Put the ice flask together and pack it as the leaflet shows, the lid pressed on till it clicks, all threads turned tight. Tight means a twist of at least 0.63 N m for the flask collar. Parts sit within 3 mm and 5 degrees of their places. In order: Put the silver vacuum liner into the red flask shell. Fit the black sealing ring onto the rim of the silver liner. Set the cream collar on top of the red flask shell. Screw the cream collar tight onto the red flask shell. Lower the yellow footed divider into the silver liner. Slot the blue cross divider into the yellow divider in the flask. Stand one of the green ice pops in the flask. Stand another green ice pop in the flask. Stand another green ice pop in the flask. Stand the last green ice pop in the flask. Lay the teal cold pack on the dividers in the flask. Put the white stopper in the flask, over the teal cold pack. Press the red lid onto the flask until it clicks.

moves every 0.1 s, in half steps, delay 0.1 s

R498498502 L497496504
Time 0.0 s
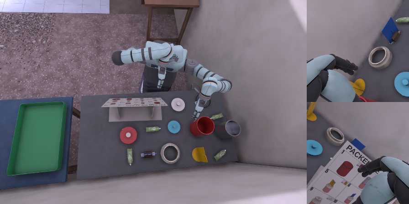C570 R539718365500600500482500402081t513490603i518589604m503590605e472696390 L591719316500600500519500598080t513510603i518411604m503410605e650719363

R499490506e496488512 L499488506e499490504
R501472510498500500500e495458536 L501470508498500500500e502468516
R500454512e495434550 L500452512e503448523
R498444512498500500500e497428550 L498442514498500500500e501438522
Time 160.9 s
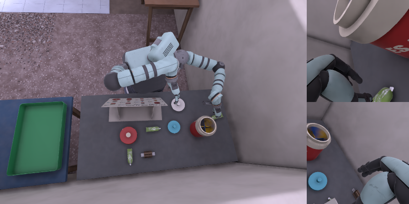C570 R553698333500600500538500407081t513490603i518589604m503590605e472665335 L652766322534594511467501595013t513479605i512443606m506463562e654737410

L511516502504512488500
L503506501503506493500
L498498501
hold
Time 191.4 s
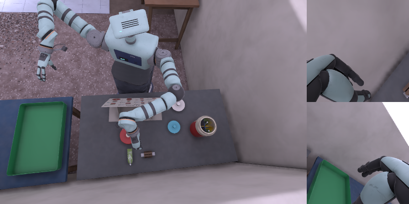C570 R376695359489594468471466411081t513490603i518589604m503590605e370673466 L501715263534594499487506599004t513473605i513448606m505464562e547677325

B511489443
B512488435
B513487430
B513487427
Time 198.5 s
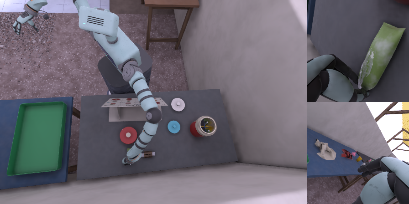C570 R335696426474594478428466440081t513490603i518589604m503590605e386673520 L492790233534586461594467510000t513470604i514453605m505464560e526699301

hold
Li501510496m500500497
hold
hold
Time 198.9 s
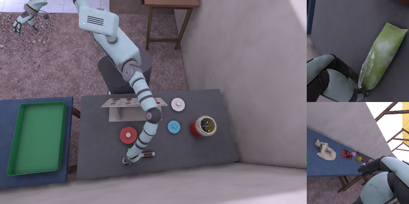C570 R335696426474594478428466440081t513490603i518589604m503590605e386673520 L492790234534586461594467510000t513469604i514453605m505464557e526699301

Lm500500498
L499496502
hold
Lt501490497m500499498
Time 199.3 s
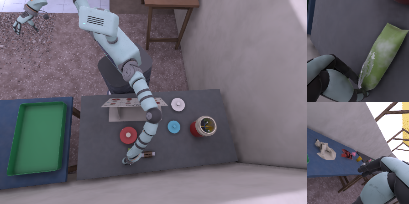C570 R335696426474594478428466440081t513490603i518589604m503590605e386673520 L492790234534586461594467510000t513469604i514453605m505464555e526699301

hold
hold
L501474502502498501500
L500452500505498505500
L501434496508498508500
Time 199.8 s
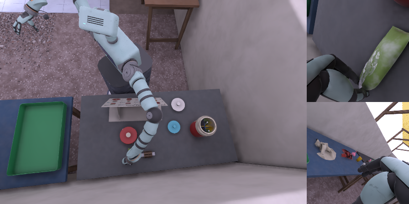C570 R335696426474594478428466440081t513490603i518589604m503590605e386673520 L491785233533587463594468510000t513469604i514453605m505462553e527697302

L503422495509496510500t501494498i501506498
L503416497512496511500t501493498i501507498
L502414499512496511500t501491497i501508497
L501416502512498511500t501490497i501509497
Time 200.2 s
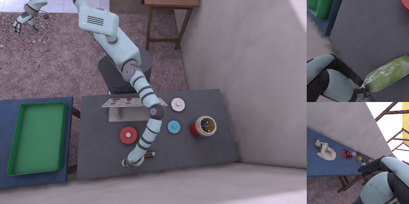C570 R335695426474594478428466440081t513490603i518589604m503590605e386673520 L492768233527592471596475510000t513469604i514453605m505463553e531692305

L496418507511500509500i502510496
L484418525506506507500
L471418546503512503500
L464416558501516502500
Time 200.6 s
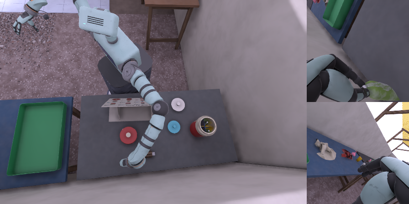C570 R335695426474594478428466440081t513490603i518589604m503590605e386673520 L488750238521595475598480505000t513469604i514454605m505463553e535686310

L462412563500518500500
L458412566502518499500
L458414564502518499500
L458418564500520500500
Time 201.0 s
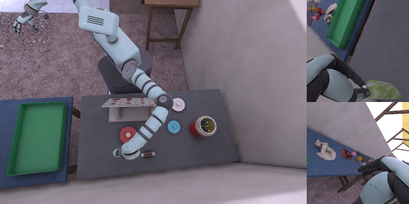C570 R335696426474594478428466440081t513490603i518589604m503590605e386673520 L479732251517595472597480491000t513469604i514454605m505463553e539681315

L456422566501520502500
L452432574502522501500
L448442579502524499500
L443454585500526500500
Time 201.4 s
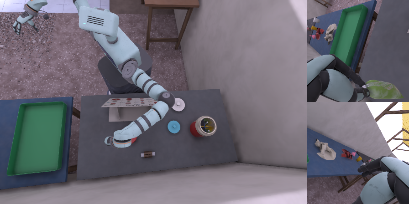C570 R335696426474594478428466440081t513490603i518589604m503590605e386673520 L468717267512594470595480475000t513469604i514454605m505463553e540679317

L440464590501526502500
L439468592502526501500
L439470592502528499500t502489496
L439472592502528499500
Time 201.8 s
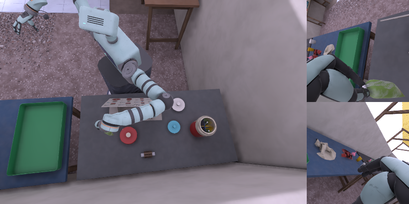C570 R335696426474594478428466440081t513490603i518589604m503590605e386673520 L455710286506594468588479457000t513469604i514454605m505463553e537680314

L439472592502528501500
L437470593502528501500e448502465
L437470593502528501500e435498462
L437470595501528502500e428496464
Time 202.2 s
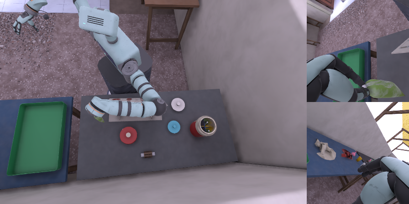C570 R335695426474594478428466440081t513490603i518589604m503590605e386673520 L441703306499595467577479439000t514469604i514453605m505463553e525681306

L439472592501528502500
L441470592502528499500
L441470592502528499500
L441470592501528502500
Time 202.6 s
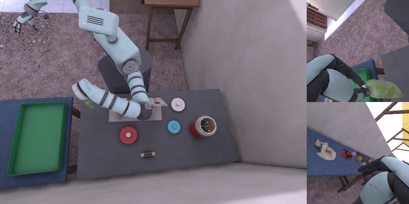C570 R335696426474594478428466440081t513490603i518589604m503590605e386673520 L427697326493595468562479424000t514469604i514453605m505463553e505678300

L442472589501526502500
L449474579502524501500
L457476568502520501500
L469482550501516502500
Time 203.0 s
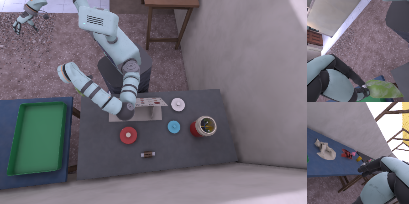C570 R334696426474594478428466440081t513490603i518589604m503590605e386673520 L415692344487595470547479414000t514469604i514453605m505463553e485674301

L482488532501510502500
L494492514
L501496504501502502500
hold
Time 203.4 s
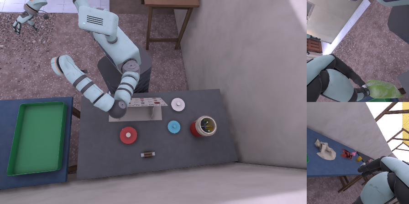C570 R334696426474594478428466440081t513490603i518589604m503590605e386673520 L411691349485595471543480412000t514469604i514453605m505463553e480673302

hold
hold
hold
L504498499
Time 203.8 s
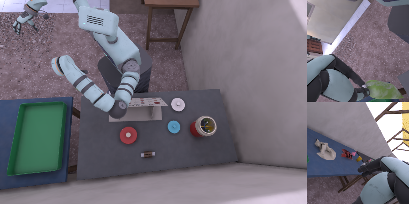C570 R334696426474594478428466440081t513490603i518589604m503590605e386673520 L411691349485595471543480412000t514469604i514453605m505463553e480673302

hold
hold
hold
B499501503
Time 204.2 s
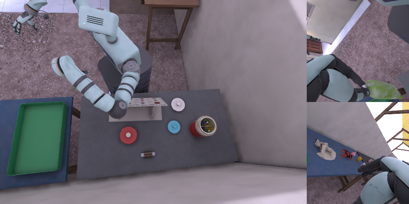C570 R334696426474594478428466440081t513490603i518589604m503590605e386673520 L412691348485595471543480412000t514469604i514453605m505463553e480673302

B497503512
B493507524
L508496498500500500500 B489511536
L512496497 B486514547
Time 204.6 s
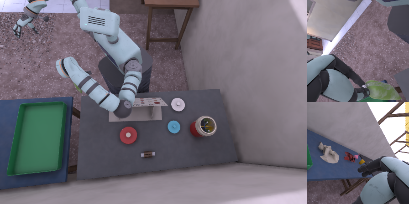C570 R337696419476594477431466436081t513490603i518589604m503590605e385673516 L418691346487595470547480414000t514469604i514453605m505463553e487673302

B483516557
B481518565
B480519570
B479520573
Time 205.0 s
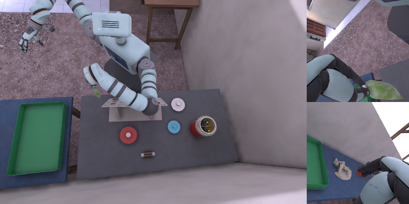C570 R355696391481594472446466423081t513490603i518589604m503590605e380673495 L450691336493595468564480426000t514469604i514453605m505463553e528673309

B478520574
B478520572
B479519568
B481518563
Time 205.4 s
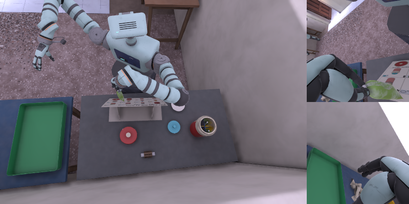C570 R379695366487594469464466413081t513490603i518589604m503590605e381673473 L484691334500595468579480442000t514469604i514453605m505463553e566673325

B484516555
B487513545
B490509534
Lt500490496 B494506522
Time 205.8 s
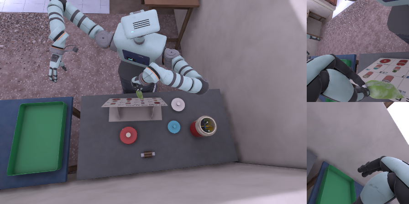C570 R397695353492594467477466409081t513490603i518589604m503590605e383673459 L506691336505595468587480454000t514469604i514453605m505463553e588673339

B498503510
B500503507
B502507516
B503512529
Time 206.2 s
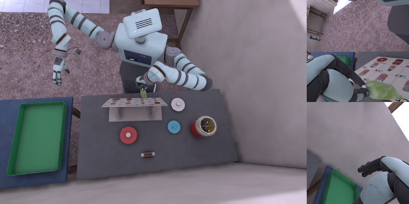C570 R401696349494594467481466408081t513490603i518589604m503590605e384673454 L510691336507595468588479458000t513469604i514453605m505463553e594673342

B503518542
B504523553
B505526561
B505529567
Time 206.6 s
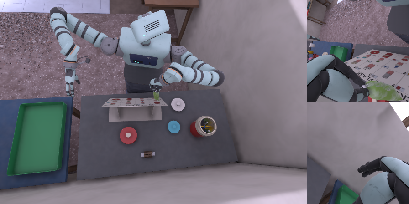C570 R426696330499594466496466406081t513490603i518589604m503590605e392673431 L536691334511595470594480472000t513469604i514453605m505463553e616674353

B504531571
B504531574
B505531573
B505530569
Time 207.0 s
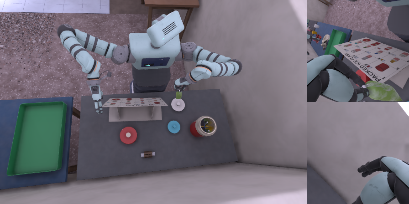C570 R464696310506594467517466407081t513490603i518589604m503590605e408673401 L570691339518595473598480494000t513469604i514453605m505463553e644673375

B504527563
B504523556
B504519547
B503515535
